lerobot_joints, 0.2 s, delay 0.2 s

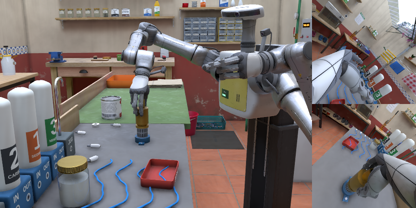R joints 107 55 -100 106 -81 35 -163, 556 -11 135, 1 0 -100, 58 82 1, 52, tips 13 16 134, 26 85 135, 6 84 135, -11 47 60. L joints 9 57 52 134 -120 78 -76, 484 420 366, 83 -55 -11, -56 -83 0, 73, tips 9 10 133, 17 -112 134, 7 -47 81, -11 -44 72. Torso joints 666. Base. Camera 900 1162 457, -32 -92 -23, -94 33 -1
{"right_j1.pos": 107.0, "right_j2.pos": 55.4, "right_j3.pos": -99.8, "right_j4.pos": 105.8, "right_j5.pos": -81.0, "right_j6.pos": 35.1, "right_j7.pos": -163.0, "right_grip.pos": 50, "right_thumb_x.pos": 13.0, "right_thumb_y.pos": 16.3, "right_thumb_z.pos": 133.9, "right_index_x.pos": 26.3, "right_index_y.pos": 84.6, "right_index_z.pos": 135.4, "right_middle_x.pos": 5.6, "right_middle_y.pos": 83.8, "right_middle_z.pos": 135.3, "right_ring_x.pos": -11.1, "right_ring_y.pos": 46.7, "right_ring_z.pos": 59.9, "left_j1.pos": 8.7, "left_j2.pos": 56.6, "left_j3.pos": 52.3, "left_j4.pos": 134.1, "left_j5.pos": -120.1, "left_j6.pos": 78.3, "left_j7.pos": -76.1, "left_grip.pos": 71, "left_thumb_x.pos": 8.7, "left_thumb_y.pos": 10.1, "left_thumb_z.pos": 133.0, "left_index_x.pos": 16.8, "left_index_y.pos": -112.1, "left_index_z.pos": 134.2, "left_middle_x.pos": 6.6, "left_middle_y.pos": -46.9, "left_middle_z.pos": 80.6, "left_ring_x.pos": -11.0, "left_ring_y.pos": -43.7, "left_ring_z.pos": 71.8, "t1.pos": 666.2, "forward.pos": 0.0, "left.pos": 0.0, "turn_left.pos": 0.0}

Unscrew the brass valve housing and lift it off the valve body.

{"right_j1.pos": 107.0, "right_j2.pos": 55.2, "right_j3.pos": -99.8, "right_j4.pos": 105.7, "right_j5.pos": -80.7, "right_j6.pos": 35.4, "right_j7.pos": -162.7, "right_grip.pos": 59, "right_thumb_x.pos": 12.0, "right_thumb_y.pos": 11.7, "right_thumb_z.pos": 133.9, "right_index_x.pos": 26.2, "right_index_y.pos": 89.4, "right_index_z.pos": 135.4, "right_middle_x.pos": 6.5, "right_middle_y.pos": 91.0, "right_middle_z.pos": 135.4, "right_ring_x.pos": -11.1, "right_ring_y.pos": 43.5, "right_ring_z.pos": 67.9, "left_j1.pos": 8.8, "left_j2.pos": 56.7, "left_j3.pos": 52.2, "left_j4.pos": 134.1, "left_j5.pos": -120.2, "left_j6.pos": 78.3, "left_j7.pos": -76.0, "left_grip.pos": 71, "left_thumb_x.pos": 8.8, "left_thumb_y.pos": 9.9, "left_thumb_z.pos": 133.1, "left_index_x.pos": 17.0, "left_index_y.pos": -112.4, "left_index_z.pos": 134.8, "left_middle_x.pos": 6.8, "left_middle_y.pos": -46.8, "left_middle_z.pos": 81.2, "left_ring_x.pos": -11.1, "left_ring_y.pos": -43.7, "left_ring_z.pos": 71.7, "t1.pos": 666.2, "forward.pos": 0.1, "left.pos": 0.0, "turn_left.pos": 0.0}
